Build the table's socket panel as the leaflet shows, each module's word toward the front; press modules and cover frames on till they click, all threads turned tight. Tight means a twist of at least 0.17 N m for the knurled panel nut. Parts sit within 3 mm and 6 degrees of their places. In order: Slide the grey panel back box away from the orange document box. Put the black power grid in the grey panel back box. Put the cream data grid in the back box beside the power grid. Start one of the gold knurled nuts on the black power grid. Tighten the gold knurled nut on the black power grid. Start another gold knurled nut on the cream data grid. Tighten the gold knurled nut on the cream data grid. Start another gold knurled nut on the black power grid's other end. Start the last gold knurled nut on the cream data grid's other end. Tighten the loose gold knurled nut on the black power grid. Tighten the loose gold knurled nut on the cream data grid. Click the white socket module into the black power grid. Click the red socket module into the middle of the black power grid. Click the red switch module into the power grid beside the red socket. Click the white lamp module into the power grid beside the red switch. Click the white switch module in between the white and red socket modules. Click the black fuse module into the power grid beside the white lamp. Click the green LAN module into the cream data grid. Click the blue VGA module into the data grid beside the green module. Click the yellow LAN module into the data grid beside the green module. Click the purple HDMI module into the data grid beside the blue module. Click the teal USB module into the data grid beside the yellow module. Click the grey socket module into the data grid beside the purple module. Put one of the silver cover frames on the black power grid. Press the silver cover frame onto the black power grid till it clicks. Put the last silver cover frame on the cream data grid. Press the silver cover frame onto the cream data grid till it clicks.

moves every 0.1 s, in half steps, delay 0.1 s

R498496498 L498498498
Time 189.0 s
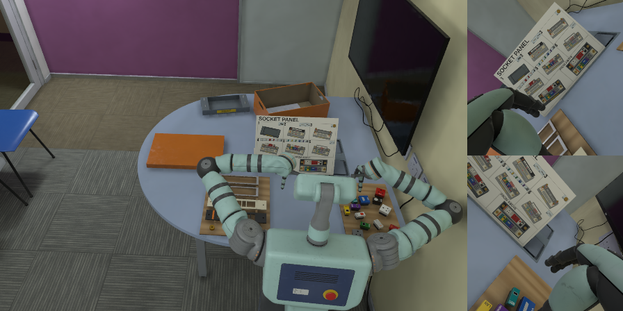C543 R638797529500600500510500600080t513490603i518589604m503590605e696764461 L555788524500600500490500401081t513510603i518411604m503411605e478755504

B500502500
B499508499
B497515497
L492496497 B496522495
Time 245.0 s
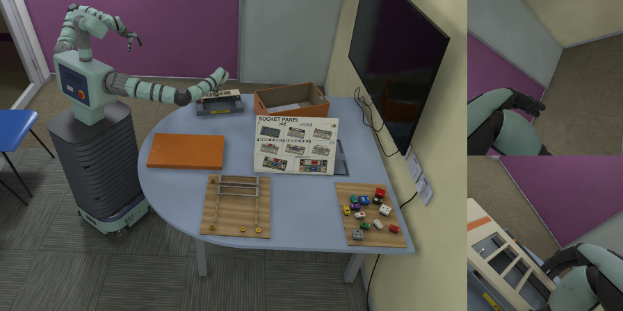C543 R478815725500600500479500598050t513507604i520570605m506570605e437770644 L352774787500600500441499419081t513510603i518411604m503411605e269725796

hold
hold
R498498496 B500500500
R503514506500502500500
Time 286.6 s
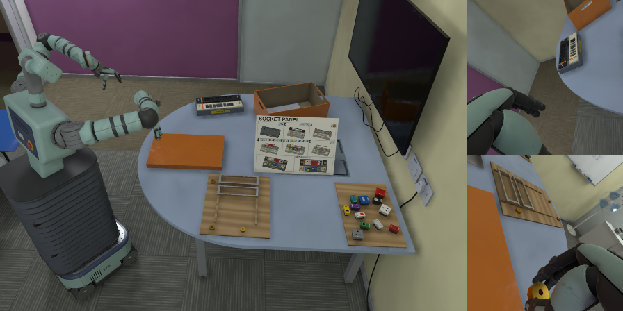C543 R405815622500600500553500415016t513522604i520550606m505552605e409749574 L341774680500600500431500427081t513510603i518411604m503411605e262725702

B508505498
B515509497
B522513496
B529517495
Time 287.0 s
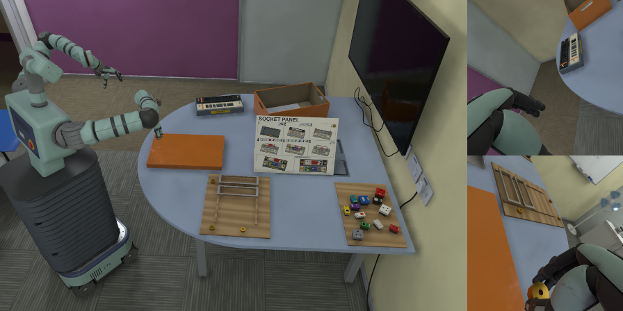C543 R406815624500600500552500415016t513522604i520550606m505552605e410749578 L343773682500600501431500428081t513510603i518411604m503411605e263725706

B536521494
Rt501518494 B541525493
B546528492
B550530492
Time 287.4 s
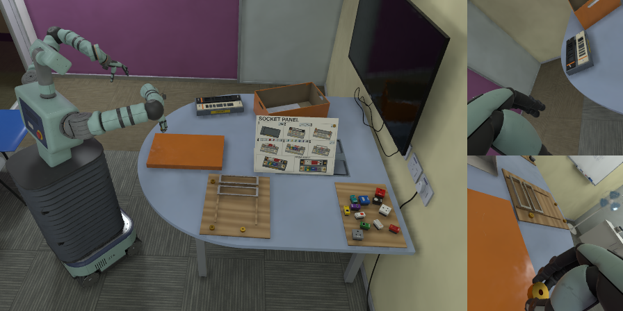C543 R412815643500600500550500414016t512523604i520550606m505552605e415749598 L350773702500600500429500429081t513510603i518411604m503411605e271725730

B554532491
B557534490
B558536490
B559537490
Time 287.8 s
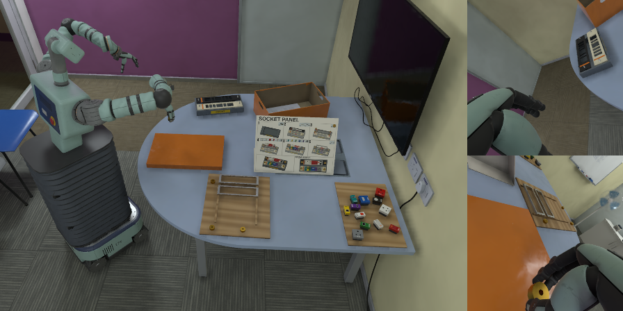C543 R419815663500600500548500412016t512522604i520550606m505552605e420749616 L358773724500600500428500431081t513510603i518411604m503411605e279725750

B560536490
B559535490
B557535490
B555534491
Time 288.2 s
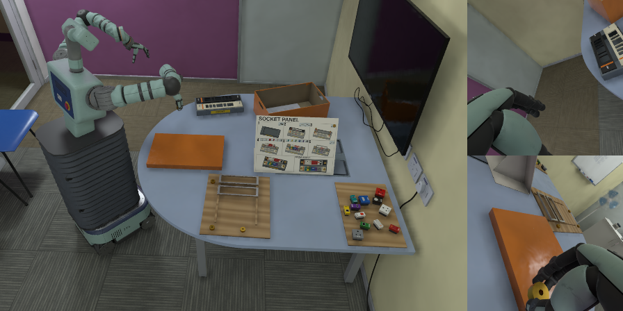C543 R428815689500600500546500411016t512522604i520550606m505552605e428749641 L369774752500600500426500433081t513510603i518411604m503411605e291725780

B552531491
B548528492
B543526493
B538523494
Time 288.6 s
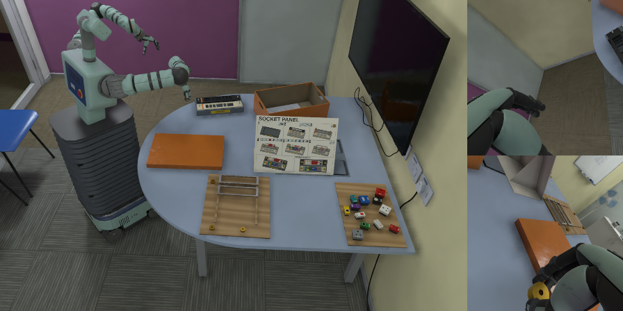C543 R438815714500600500543500410016t512522604i520550606m505552605e437749668 L381774778500600500424500435081t513510603i518411604m503411605e305725811

B532519495
B525515496
B518511496
B511507498
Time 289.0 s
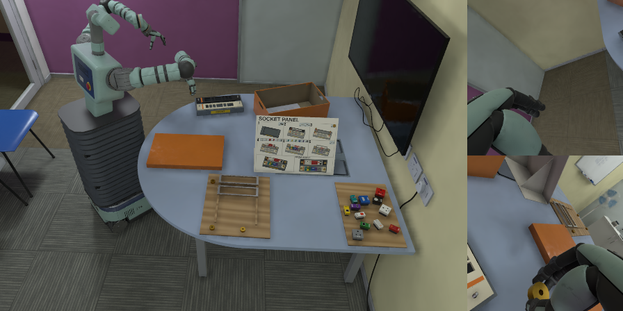C543 R443815725500600500542500409016t512522604i520550606m505552605e440749677 L387774791500600500423500436081t513510603i518411604m503411605e310725822

B505503499
hold
hold
hold
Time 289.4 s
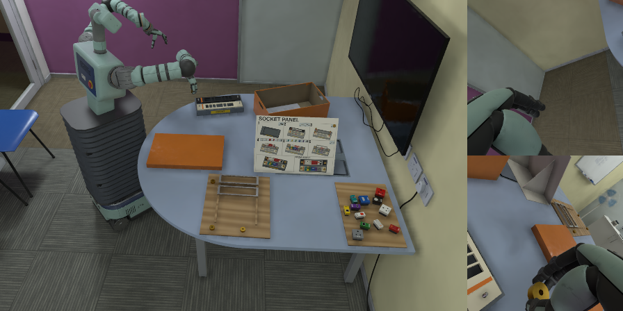C543 R444815728500600500541500409016t512522604i520550606m505552605e442749680 L388773793500600500422500437081t513510603i518411604m503411605e311725825

hold
hold
hold
hold
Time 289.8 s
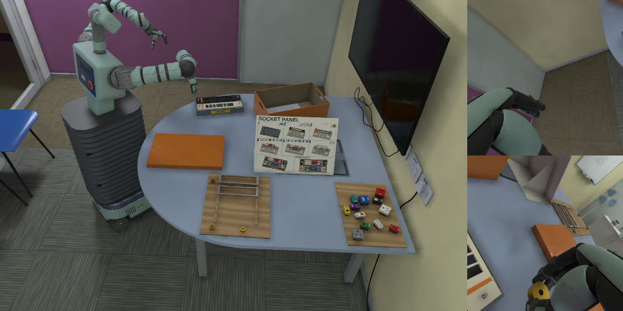C543 R444815728500600500541500409016t512522604i520550606m505552605e442749680 L388774793500600500423500437081t513510603i518411604m503411605e312725825

hold
R502510516
R506526537
R510540557
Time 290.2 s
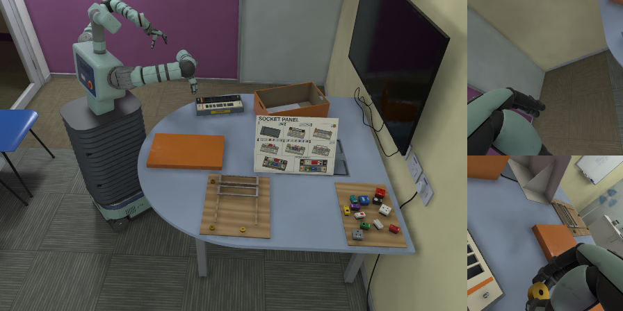C543 R444817730500600500541500409016t512522604i520550606m505552605e441752684 L388773793500600500423500437081t513510603i518411604m503411605e312725825

R513552572
R511554566
R507552551502500498500t503519494
R503546532
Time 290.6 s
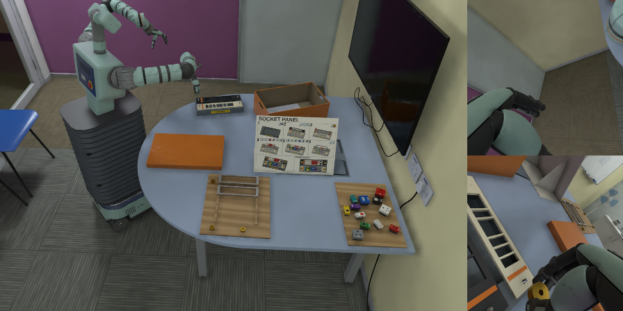C543 R447827743499600499541499409016t512522604i520550606m505552605e438761695 L388774793500600500423500437081t513510603i518411604m503411605e312725825

R501540514502500498500
R500522504
hold
hold
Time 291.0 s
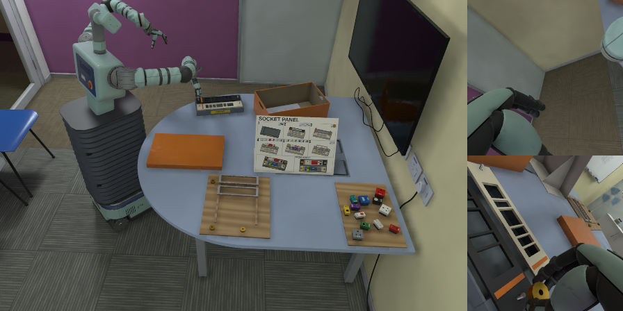C543 R448836748500600499541500409016t512522604i520550606m505552605e435769699 L388773793500600500422500437081t513510603i518411604m503411605e312725825

hold
R504504500
R508512503
R504514500
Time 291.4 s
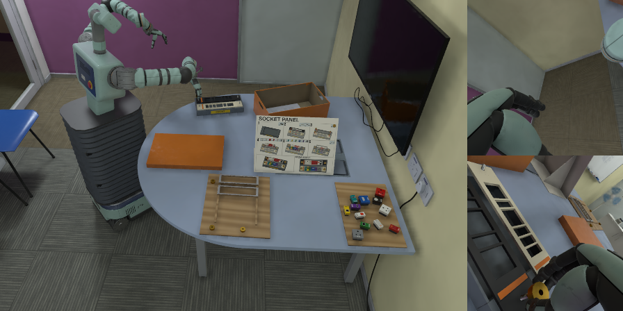C543 R449838748500600500541500409016t512522604i520550606m505552605e434771700 L388773793500600500423500437081t513510603i518411604m503411605e312725825

R502512498
R498512498
R498510500500504498500
R498504500500520498500
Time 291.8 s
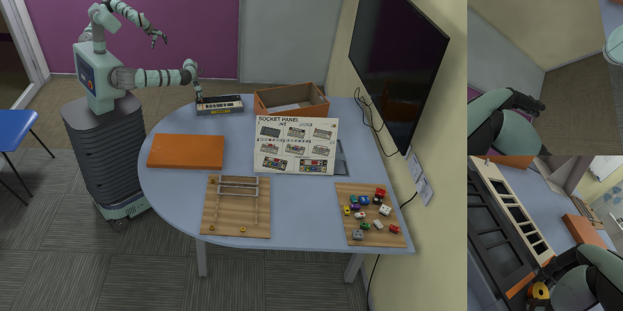C543 R449841748500600500540500408016t512522604i520550606m505552605e434773700 L388773793500600500423500437081t513510603i518411604m503411605e312725825

R498498498502540500500
R498498498502562500500
R496498496500580500500
R496496496500590500500
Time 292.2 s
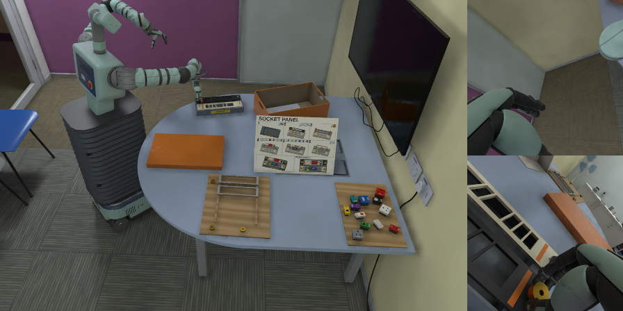C543 R449841748500600500504500400016t512522604i520550606m505552605e432773704 L388773793500600500423500437081t513510603i518411604m503411605e312725825

R496498498500590500500
R496498498502590500500
R496496498502590500500
R496498498502590500500e508524479
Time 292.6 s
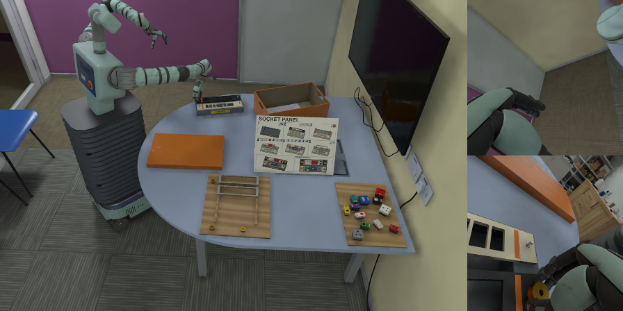C543 R449841748500600500439500421016t512522604i520550606m505552605e430773708 L388773793500600500422500437081t513510603i518411604m503411605e312725825

R496498498500590500500e514534459
R496498498500590500500e518536444
R496498498502590500500
R496498498502590500500e522524420
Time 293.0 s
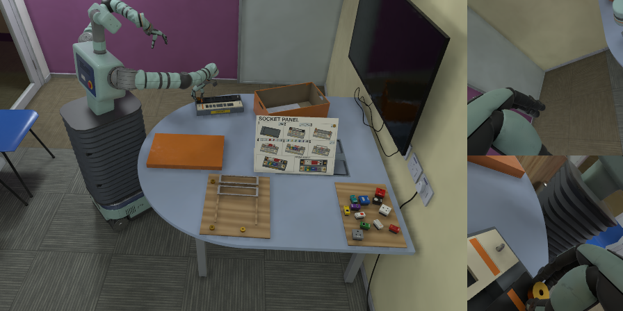C543 R448841748501600499403500477016t512522604i520550606m505552605e433778698 L388773793500600500422500437081t513510603i518411604m503411605e312725825

R496498500502590500500
R498498500502590500500
R498498500502590500500
R498498500502590498500
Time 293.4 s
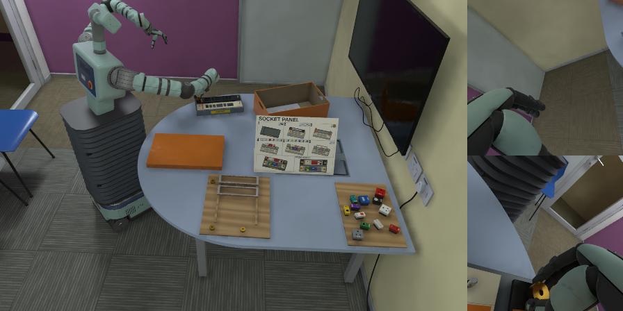C543 R448841748500600499411500545016t512522604i520550606m505552605e438782679 L388773793500600500422500437081t513510603i518411604m503411605e311725825

R498498500502590498500e506492422
R498498500502590498500
R500498500502590498500
R500498500502590498500
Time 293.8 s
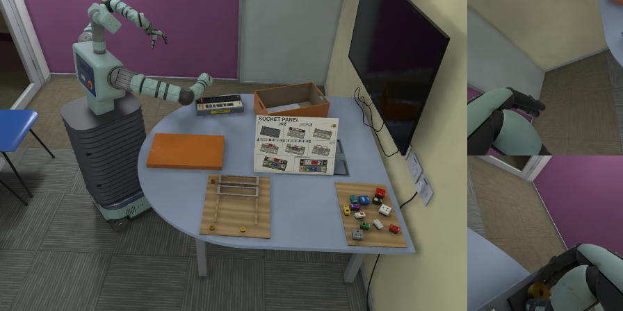C543 R448841749501600499460501592016t512523604i520550606m505552605e440780662 L388773793500600500423500437081t513510603i518411604m503411605e312725825

R498498498502588498500
R498498498502588500500
R498498500502590500500
R498498500500590498500
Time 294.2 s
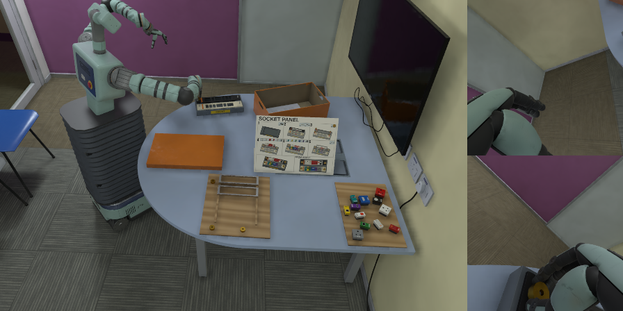C543 R448841749499600499535501593016t512523604i520550606m505552605e440777656 L388774793500600500423500437081t513510603i518411604m503411605e312725825

R500498500500590496500
R500498500500590496500
R500498498500590496500
R500498498500592498500e489534565
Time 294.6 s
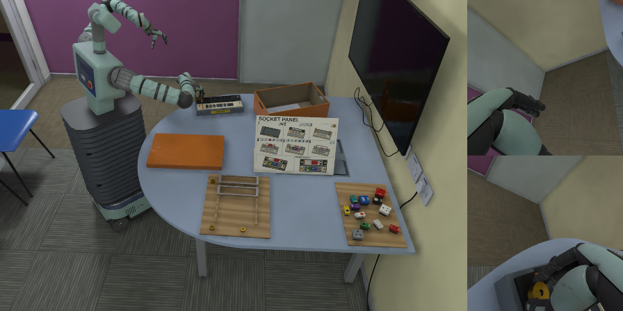C543 R448841749499600501587500550016t512523604i520550606m505552605e438786663 L388773793500600500423500437081t513510603i518411604m503411605e312725825

R500498498498588498500
R500496498496570498500
R498496498498550498500
R498496498498528498500
